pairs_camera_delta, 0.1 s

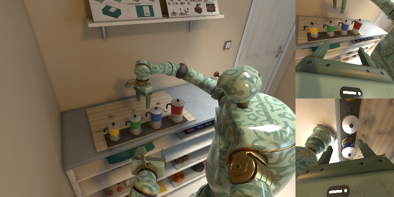R -27 25 961, 0 85 53, -62 -42 66, 80. L 11 216 683, 10 -24 97, 99 5 -9, 90. Base. Camera 1637, 0 -85 -53

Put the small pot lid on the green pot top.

R: position x=+31 y=-12 z=-12 rotation rx=+0.0 ry=+0.3 rz=-0.3 | L: position x=+0 y=+0 z=+0 | base forward=+0 left=+0 turn_left=+0.0
